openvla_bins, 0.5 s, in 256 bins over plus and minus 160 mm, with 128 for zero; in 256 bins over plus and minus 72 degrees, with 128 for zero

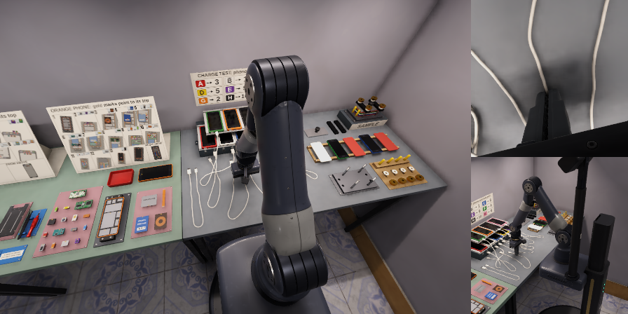R 40 105 833, 0 62 78, -97 20 -15, 2. Base. Head -11 52. Camera 735, 0 -61 -79

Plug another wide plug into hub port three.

128 128 128 128 128 128 54 128 128 128 128 128
